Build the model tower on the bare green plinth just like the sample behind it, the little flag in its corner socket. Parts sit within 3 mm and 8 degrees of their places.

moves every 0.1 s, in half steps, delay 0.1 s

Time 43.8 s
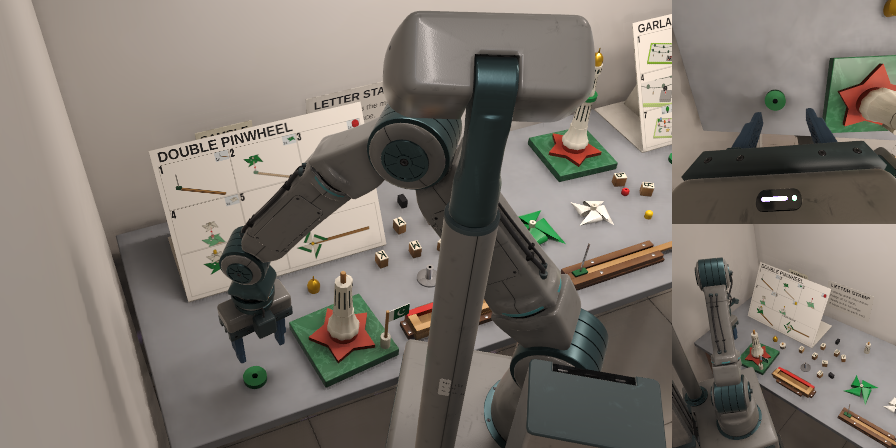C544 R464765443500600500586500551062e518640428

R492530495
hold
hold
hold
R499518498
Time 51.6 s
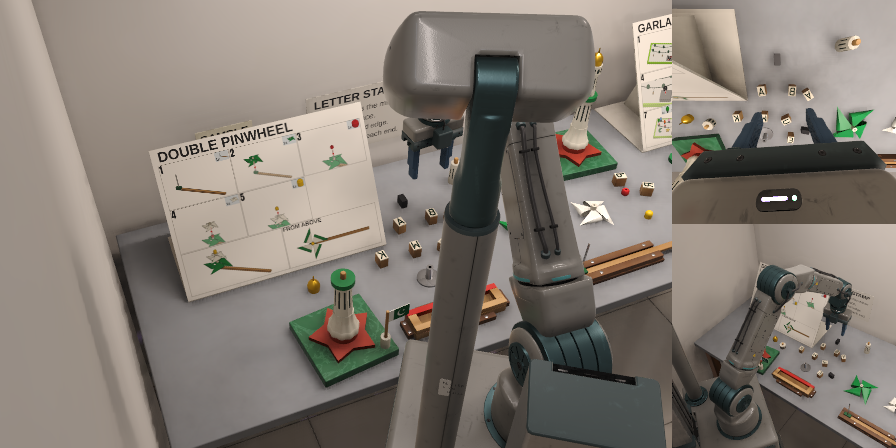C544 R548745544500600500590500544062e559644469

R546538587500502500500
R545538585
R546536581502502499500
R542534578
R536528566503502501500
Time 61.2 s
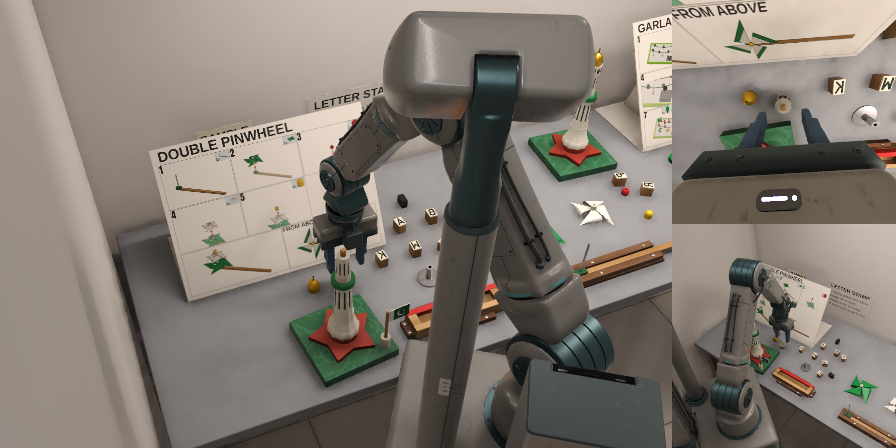C544 R503767496501600500592499539050e536639452

R500500500
hold
R499504498
R499526498
R499548496
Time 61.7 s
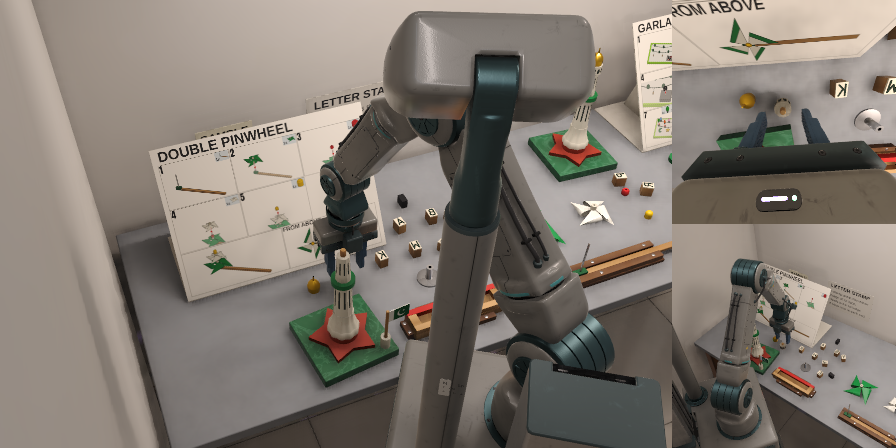C544 R502768496500600500592500539050e535641453

R499552498
R499540498
R500522500
hold
hold
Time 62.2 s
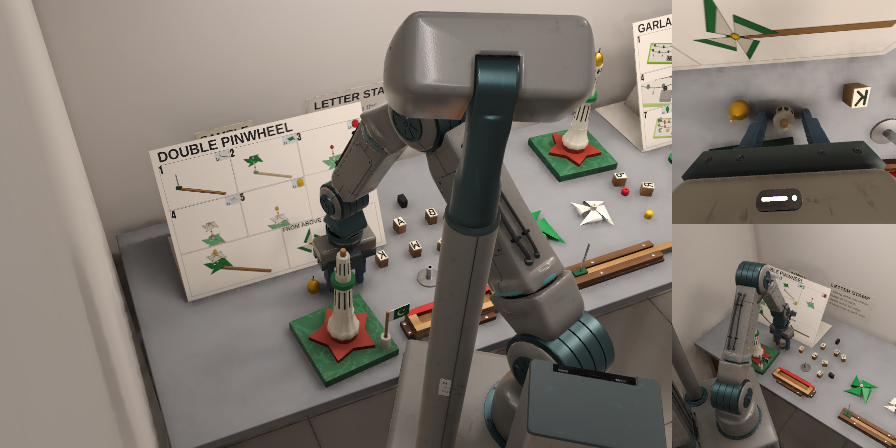C544 R502779496500600500592500539050e531646457

hold
R502500499500500500460
R502500499500500500460
R500498500500500500471
hold
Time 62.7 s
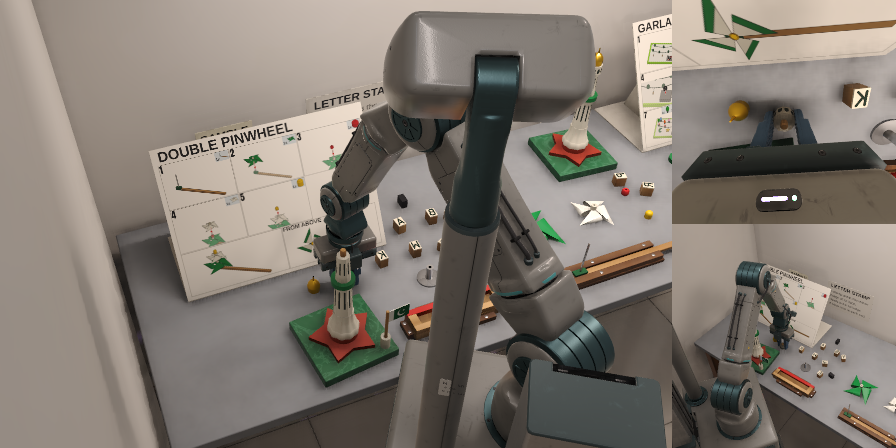C544 R502778496500600500592500539029e531645457

R500488500
R502466499
R501440497
R500416494
R499400492498498501500
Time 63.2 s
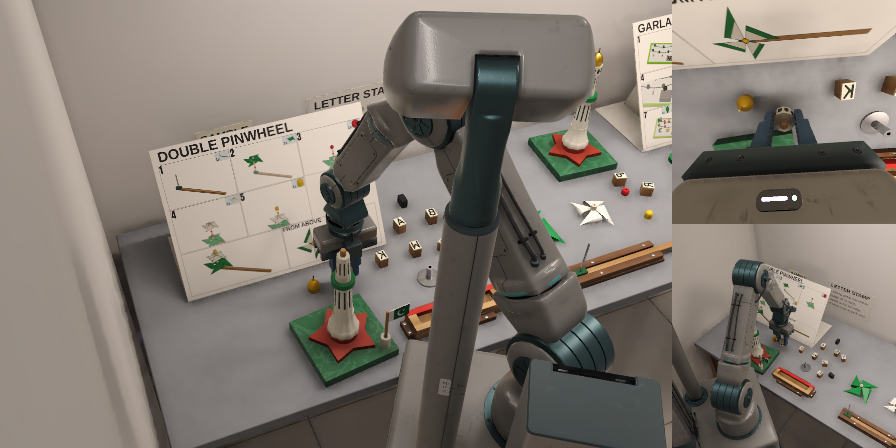C544 R502766495500600501592500539029e536639451

R501394487498496501500
R501394480500494500500
R499394475499494498500
R499396468499496498500
R498400462500496500500
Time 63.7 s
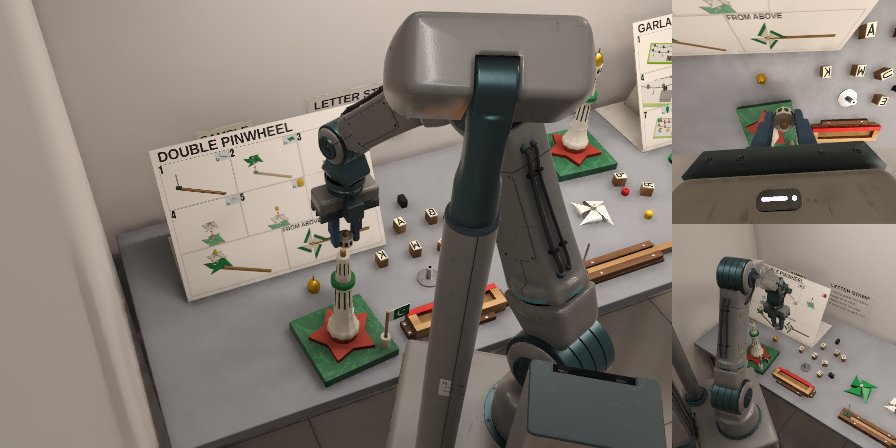C544 R502737490500600500590500543029e548626435

R499404451500494500500
R497410441
R498420432497496499500
R499432423497496499500
R499450423500496500500
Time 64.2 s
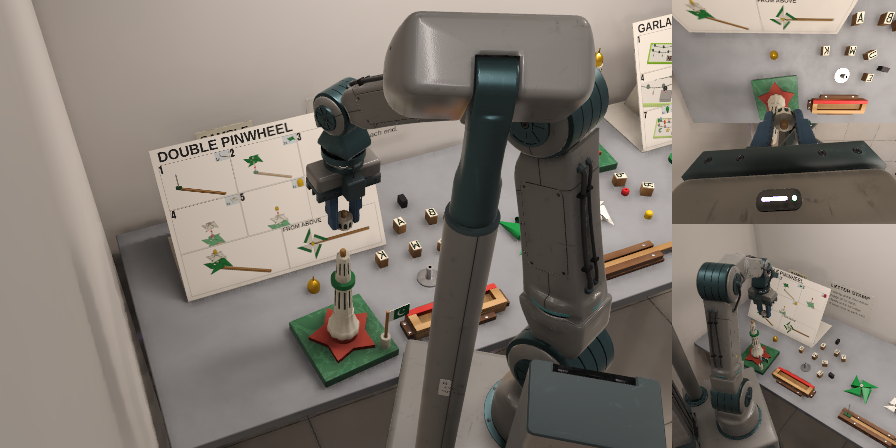C544 R501714473500600500589500546029e561619418

R498470432
R497486454
R499496479
hold
hold
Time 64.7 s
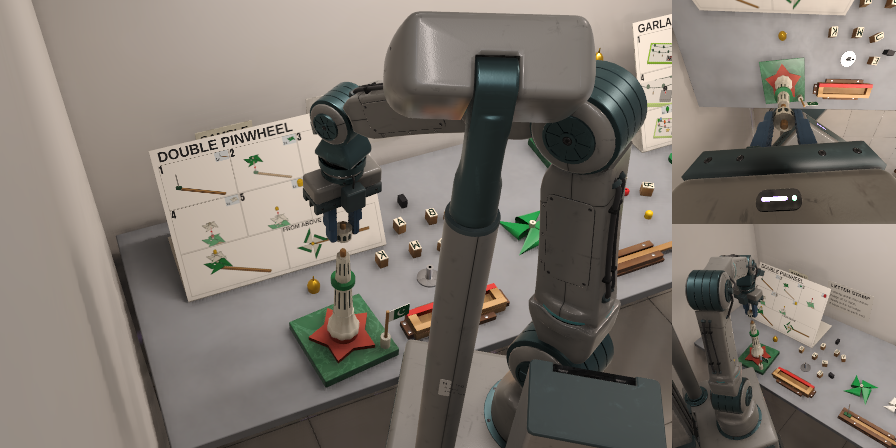C544 R501710463500600501588500547029e566618412

R501514497
R501528497
R501530497
R500526500
R500520500
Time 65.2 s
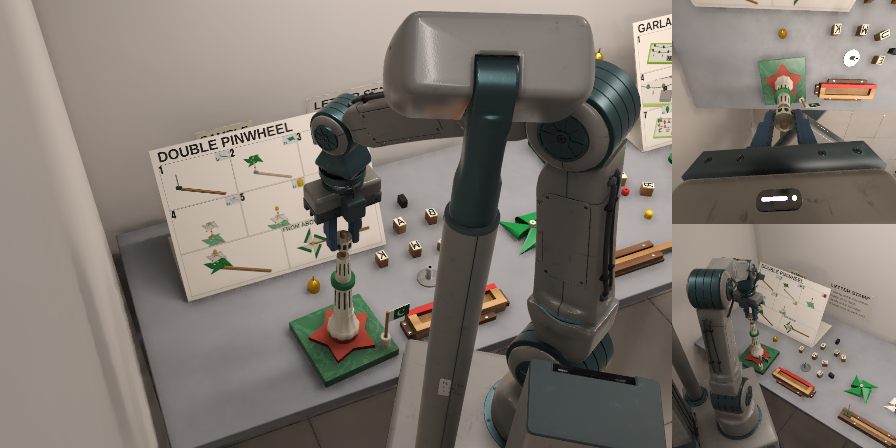C544 R501716462500600501588500547029e564618414

R500518500
R500518500
R500520500
R502514499
hold
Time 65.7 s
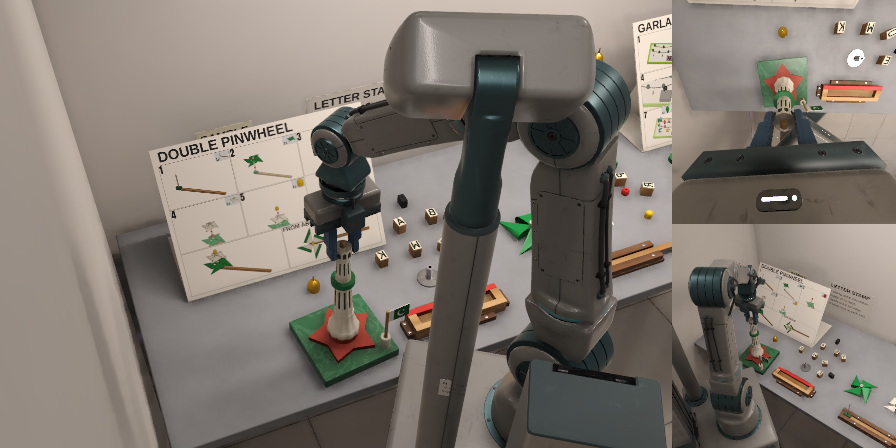C544 R501720462500600501588500547029e563618415

hold
hold
R500502500499498498521
hold
R500502500500500500500
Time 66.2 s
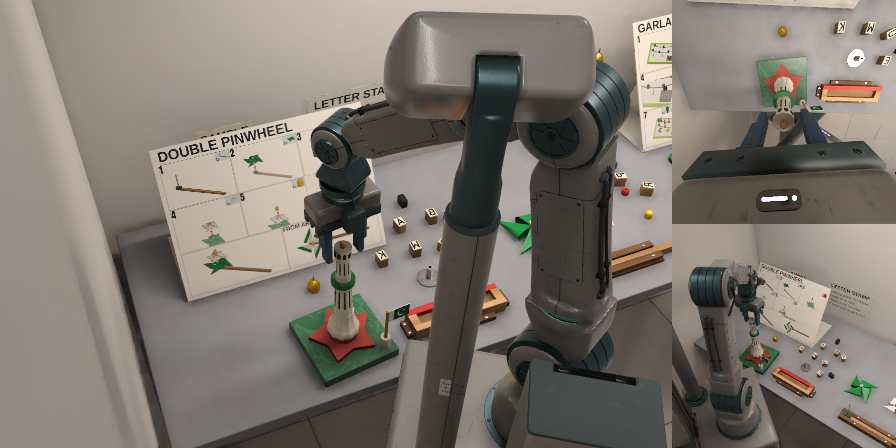C544 R501721462501600500588499548050e562618416

hold
R500488504
R495470510500498500500
R490462523500496500500
R484470536500494500500
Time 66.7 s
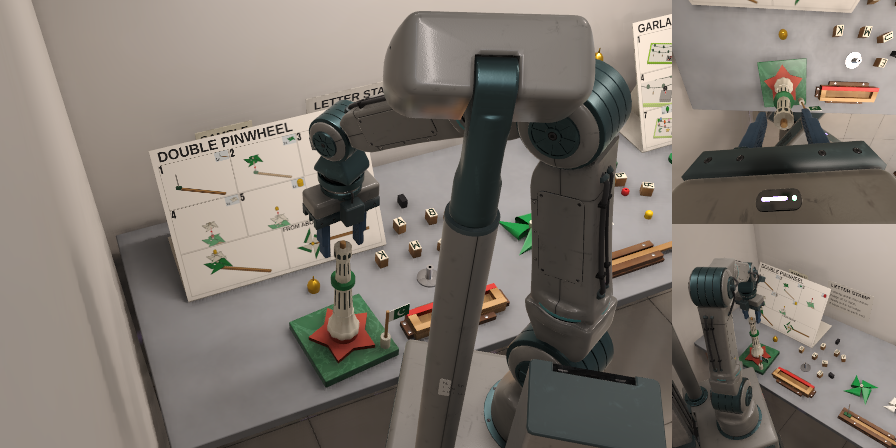C544 R500715464500600501587499549050e563618415

R477492552500490500500
R472516562500486500500
R471542564500482500500e446520550
R471566564500478500500
R473582557500476500500
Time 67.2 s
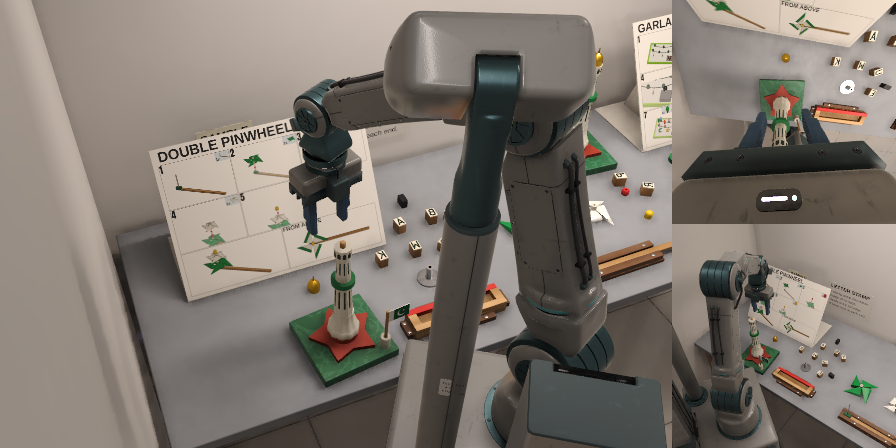C544 R493722480501600500579499561050e551623428

R479592551501474502500
R483598541501474502500
R484602532501474502500
R487602527500476500500
R491600521500480500500
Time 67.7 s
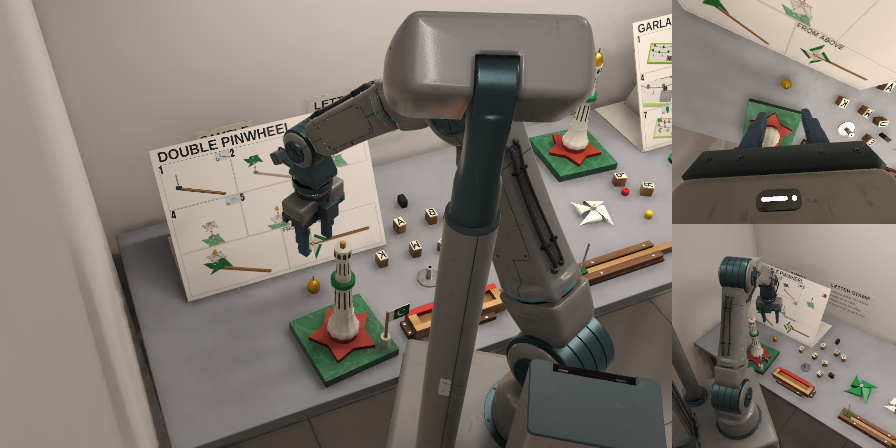C544 R488749491501600499563500578050e538634445

R493588515501482502500
R495572510503488501500
R498548507503492501500
R499522503
R500504500500500500500
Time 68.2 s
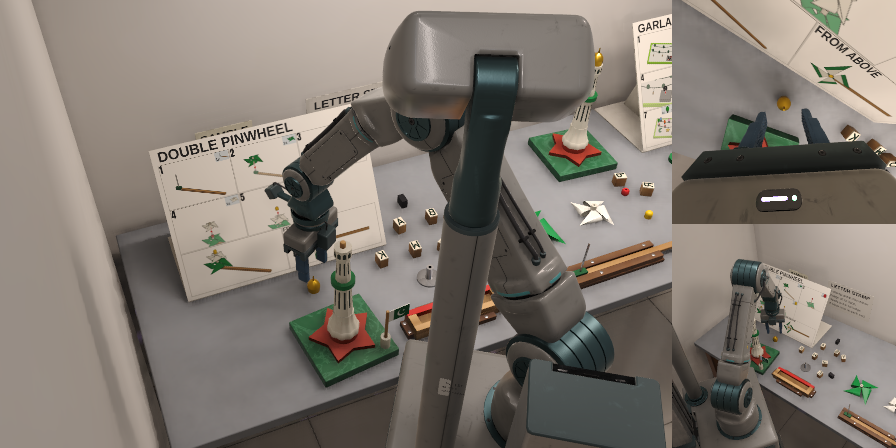C544 R487766494500600500554500584050e532642453

hold
hold
R500518500500500500496
R500538500
R499548503
